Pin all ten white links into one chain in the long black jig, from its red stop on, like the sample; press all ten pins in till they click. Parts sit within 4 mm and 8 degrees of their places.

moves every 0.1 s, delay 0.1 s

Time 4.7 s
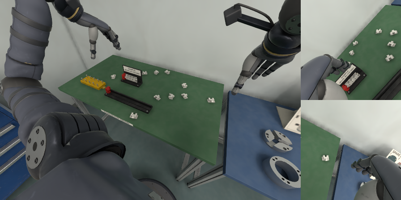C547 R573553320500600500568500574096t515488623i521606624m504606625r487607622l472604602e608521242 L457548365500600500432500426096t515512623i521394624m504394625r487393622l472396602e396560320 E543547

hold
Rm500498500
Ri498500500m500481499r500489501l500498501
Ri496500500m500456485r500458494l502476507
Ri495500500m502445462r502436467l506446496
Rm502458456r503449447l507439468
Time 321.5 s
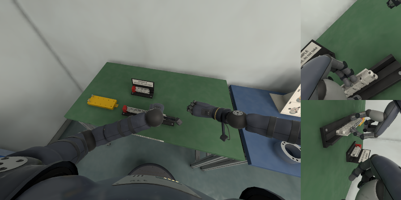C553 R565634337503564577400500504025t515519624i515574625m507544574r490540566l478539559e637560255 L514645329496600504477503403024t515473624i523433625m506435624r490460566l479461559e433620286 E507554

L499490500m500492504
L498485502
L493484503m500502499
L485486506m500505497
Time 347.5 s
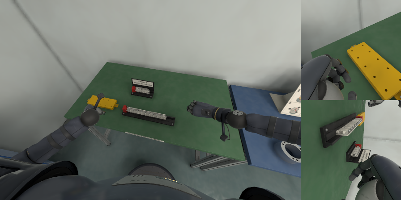C553 R565634337503564577400500504025t515519624i515574625m507544574r490540566l478539559e637560255 L421648340517589542592500462009t518470606i518436607m506456573r490460565l479461559e385605249 E507554

L450512502507480499500e497496489
L455512502506482499500
L466514502505485499500
L481515501504490500500
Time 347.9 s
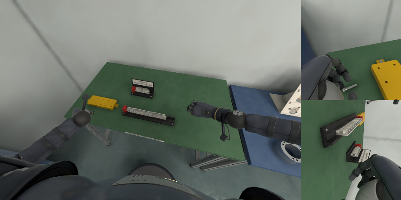C553 R565635337503564577400500504025t515519624i515574625m507544574r490540566l478539559e637560255 L400654342506584553599500488011t517471607i518435608m506457574r490460566l478461560e383603244 E507554

L493513500502494501500
hold
hold
L500500500
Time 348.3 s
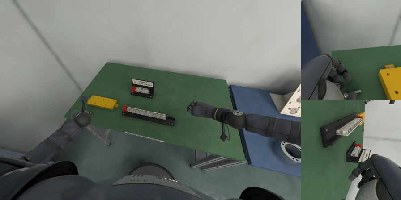C553 R565635337503564577400500504025t515519624i515574625m507544574r490540566l478539559e637560255 L396658342502583556600501496011t517471607i518435608m506457574r490460566l478461560e386606243 E507554

hold
L501503499
L502508499500499499500
L503511499
L502511499
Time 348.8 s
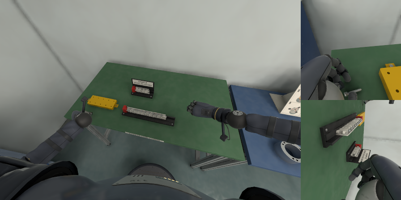C553 R565635337503564577400500504025t515519624i515574625m507544574r490540566l478539559e637560255 L397659342502583556600500497011t517471607i518435608m506457574r490460566l478461560e387607243 E507554

L500509500e501502501
L500506500e500501502
L500503500e500500501
hold
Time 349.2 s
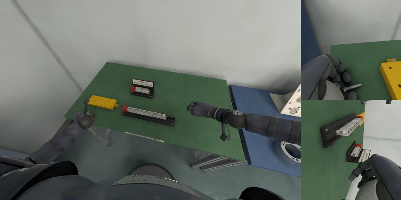C553 R565634337503564577400500504025t515519624i515574625m507544574r490540566l478539559e637559255 L397663342502583556600500497011t517471607i518435608m506457574r490460566l478461560e388608243 E507554

hold
hold
Lt500495500i500505500
hold
hold
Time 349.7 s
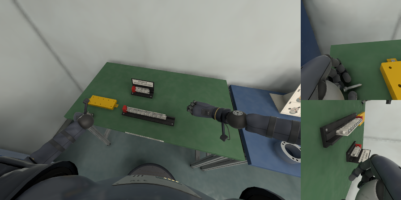C553 R565634337503564577400500504025t515519624i515574625m507544574r490540566l478539559e637560255 L397663342502583556600500497008t518469607i518437608m506457574r490460566l478461560e388608243 E507554

Li501505500
Lt500499500i501505500
Lt500499500i501505500
Lt500498500i500505500
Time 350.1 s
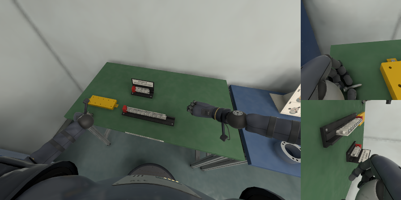C553 R565634337503564577400500504025t515519624i515574625m507544574r490540566l478539559e637560255 L397663342502583556600500497001t518466607i519443608m506457574r490460566l478461560e388608243 E507554

Lt500497500i500505500
Lt500497500i500505500
Lt500497500
L500501500t500501500i500501500
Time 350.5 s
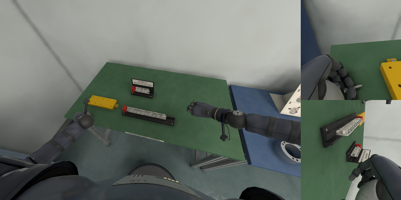C553 R565634337503564577400500504025t515519624i515574625m507544574r490540566l478539559e637560255 L397663342501583556600500497000t518463607i519448608m506457574r490460566l478461560e388608243 E507554

L500500500t500499498i501502498m500500499r500500499l501500499
L500497500t500498498i501503498m500500497r500500497l501500497
L500493500t500496498i501504498
L500491500t500498499i500503499m500500497r500500497
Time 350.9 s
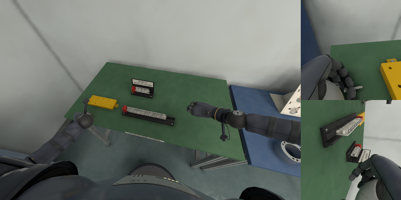C553 R565634337503564577400500504025t515519624i515574625m507544574r490540566l478539559e637560255 L397662341502583556600500497000t518463606i520448608m506457572r490460564l479461558e388608243 E507554

L500490500m500500497r500500497l500500498
L500489500r500499498l500499498
L500488500r500499498
L500490500
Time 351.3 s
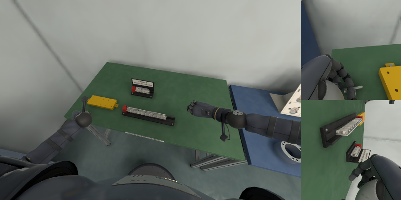C553 R565634337503564577400500504025t515519624i515574625m507544574r490540566l478539559e637560255 L397658342502583556600500497000t518464606i519449608m506457569r490460561l479460556e387607243 E507554

L500494499
hold
L500500500
hold
hold
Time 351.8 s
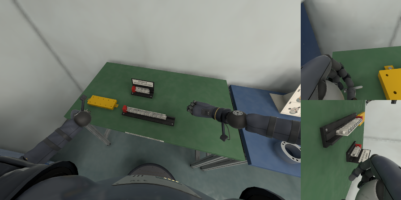C553 R565634337503564577400500504025t515519624i515574625m507544574r490540566l478539559e637560255 L397655341502583556600500497000t518464606i519449608m506457569r490459561l479460555e386606243 E507554

L502492500498504500500
L507483500495509501500e487485505
L518480500492515502500e484481510
L529481500489520503500
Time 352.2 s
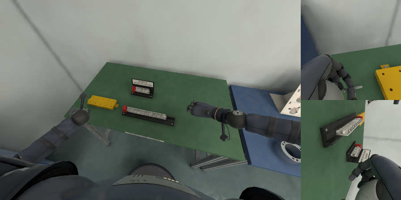C553 R565634337503564577400500504025t515519624i515574625m507544574r490540566l478539559e637560255 L400651341506586551599501488000t518464606i519449608m506457569r490459561l479460555e383603243 E507554

L536482500488523504500
L539483500488524505500
L540484499488525506500
L540486499488525507500e501497525
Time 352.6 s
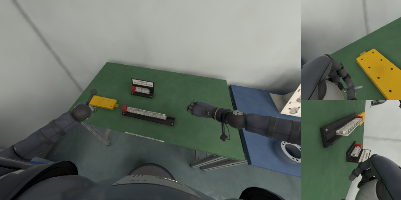C553 R565634337503564577400500504025t515519624i515574625m507544574r490540566l478539559e637559255 L416644340514594532589502455000t518464606i519449608m506457569r490459561l479460555e380598250 E507554

L541488499489525508500t500497499e506502526
L541490500491525509500i501503498m500499499l500500499e511506526
L541492500492525510500r500499499e514509526
L541493499492524511500e517510528
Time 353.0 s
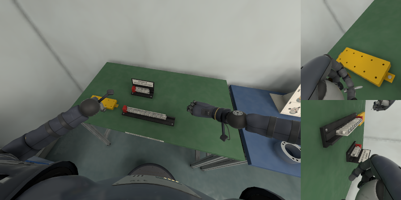C553 R565634337503564577400500504025t515519624i515574625m507544574r490540566l478539559e637560255 L433639339509599513567503425000t518464606i519449608m506456568r490459561l479460555e382599261 E507554

L541494498493524511500
L541496498494525512500
L541498498496525513500
L542498497497525513500
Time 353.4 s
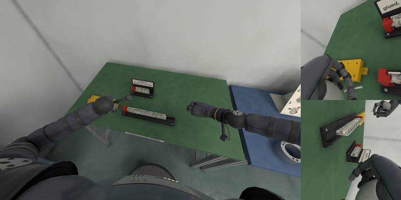C553 R565635337503564577400500504025t515519624i515574625m507544574r490540566l478539559e637560255 L450637338493600502534504406000t518464606i520449608m506456568r490458560l478460554e391604273 E507554

L542499497498525513500
L541500497499525513500
L540501496501525513500
L540501495502525512500e523501521
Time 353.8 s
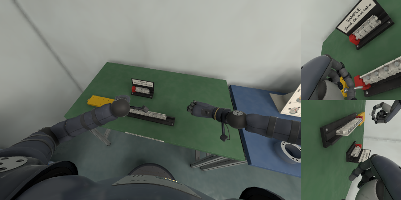C553 R565635337503564577400500504025t515519624i515574625m507544574r490540566l478539559e637560255 L467637337475597506497505400000t518464606i520449608m506456568r490458560l478460554e402607283 E507554

L541501495503525512500e523500521
L541500496505525512500e524500519
L541501495506525512500e523500516
L540501494507525511500
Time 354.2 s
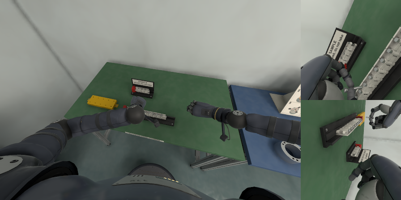C553 R565634337503564577400500504025t515519624i515574625m507544574r490540566l478539559e637559255 L484637336462589523459507409000t518464606i520449608m506456568r490458560l478460554e412608292 E507554

L540501494508525510500
L540501494508524509500
L539502494509524509500
L539503495511525508500e515494512
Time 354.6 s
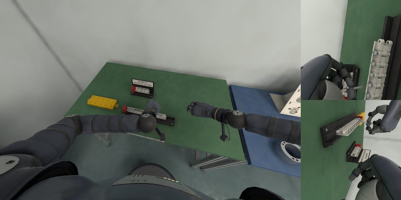C553 R565635337503564577400500504025t515519624i515574625m507544574r490540566l478539559e637560255 L502637334462579548428507431000t518464606i520449608m506456568r490458560l478460554e422608298 E507554

L539503495512525506500e513493512
L537504495511525505500t501497499
L532507495510523504500t501496499
L526510496510520503500m500500499
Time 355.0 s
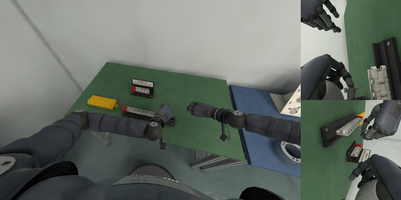C553 R565635337503564577400500504025t515519624i515574625m507544574r490540566l478539559e637560255 L519638333476565572408508463000t518464606i520449608m506456568r490458560l478460554e428606302 E507554

L515514497507514501500
L505515499504508500500r500500499l500499499
L500511500t500497499
Lt500498499
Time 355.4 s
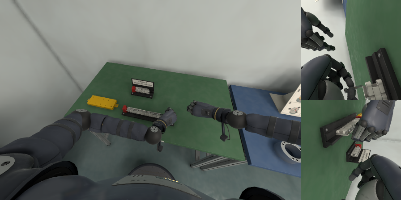C553 R565634337503564577400500504025t515519624i515574625m507544574r490540566l478539559e637560255 L525643332488558581402508480000t518463607i520448608m506456567r490458559l478459554e428606303 E507554

Li500503498m500500501r500500501l501501501
hold
hold
L499499499
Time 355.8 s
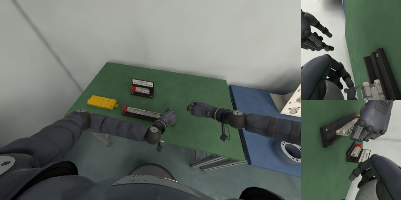C553 R565634337503564577400500504025t515519624i515574625m507544574r490540566l478539559e637560255 L525644332489558581402508480000t518463607i519448608m506456568r490458560l479460554e428606302 E507554

L499499499500500501500
L499501499
L500502499
L500502499
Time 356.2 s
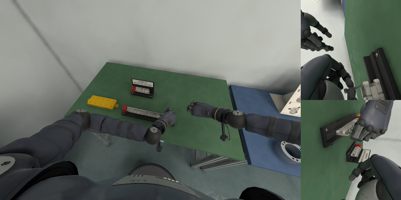C553 R565635337503564577400500504025t515519624i515574625m507544574r490540566l478539559e637560255 L525644332488558581402508480000t518463607i519448608m506456568r490458560l479460555e428606302 E507554

L500502500e501498502
L500503500
hold
L500501500
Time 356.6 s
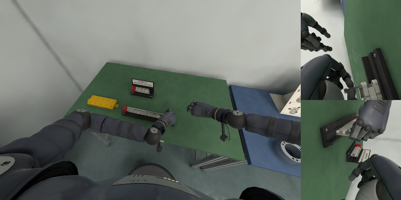C553 R565635337503564577400500504025t515519624i515574625m507544574r490540566l478539559e637560255 L525645332488558581402508480000t518463607i519448608m506456568r490458560l479460555e428606303 E507554

hold
hold
L500502500
L500504500
L500504500
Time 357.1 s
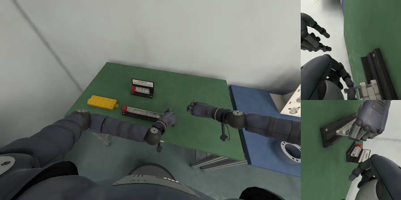C553 R565635337503564577400500504025t515519624i515574625m507544574r490540566l478539559e637560255 L525646332488558581402508480000t518463607i519448608m506456568r490458560l479460555e428606303 E507554

L500503499
hold
L501500500
L502499500
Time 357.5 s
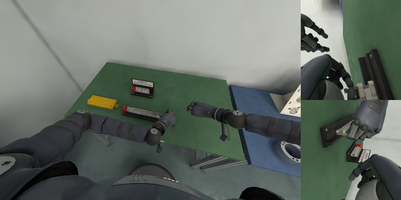C553 R565635337503564577400500504025t515519624i515574625m507544574r490540566l478539559e637560255 L525647332488558581402508480000t518463607i519448608m506456568r490458560l479460555e429606302 E507554

hold
hold
hold
Lt500499499i500501499
Lt500499500i500501500
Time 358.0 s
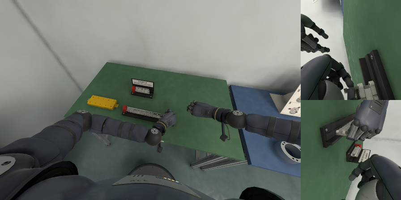C553 R565635337503564577400500504025t515519624i515574625m507544574r490540566l478539559e637560255 L525647332488558581402508480000t518463607i519448608m506456568r490458560l479460555e429606302 E507554

Lt500502500i500498500
Lt500503500i500497500
Lt500505500i499496500
Lt499510500i498487500m500500502r500500502l500500502
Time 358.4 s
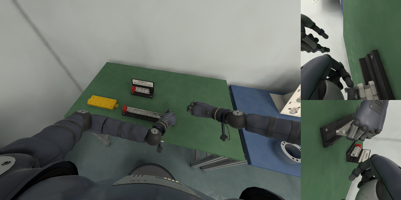C553 R565635337503564577400500504025t515519624i515574625m507544574r490540566l478539559e637560255 L525647332488558581402508480000t518465607i519447608m506456568r490458560l479460555e429606302 E507554

Lt499509500i498487500l500500503
Lt500505500m500500502
Lt500501500m500501504r499500502
Lm500501504l500500502
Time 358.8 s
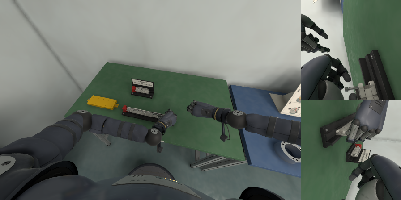C553 R565635337503564577400500504025t515519624i515574625m507544574r490540566l478539559e637560255 L525647332488558581402508480015t517474607i517434608m506456570r490458562l479460557e429606302 E507554

Lr500500502
Lm500500502
Lr500501501l500501501
Lr500501501
hold
L500498499r500501501
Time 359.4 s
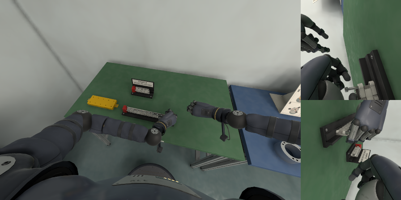C553 R565635337503564577400500504025t515519624i515574625m507544574r490540566l478539559e637560255 L525647332488558581402508480014t517474607i517433608m506457574r490459565l478461559e429606302 E507554

L500494496
L501487494
L501480493
L501473494
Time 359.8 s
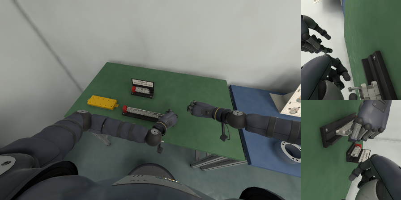C553 R565635337503564577400500504025t515519624i515574625m507544574r490540566l478539559e637560255 L525644330488558581402508480014t517474607i517433608m506457574r490460566l478461560e429606302 E507554

L501466496e503490511
L500471498e503490511
L500485499
hold
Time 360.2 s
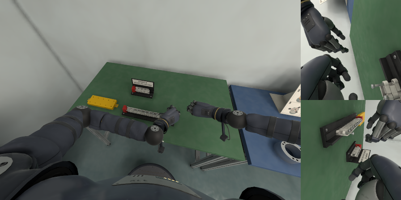C553 R565634337503564577400500504025t515519624i515574625m507544574r490540566l478539559e637559255 L526631329488558581402508481014t517474607i517432608m506457574r490460566l478461560e430603306 E507554

hold
hold
Lt500501501i500499502
Lt501506508i500491510m499499511
Lt500520517i500477517m498491532
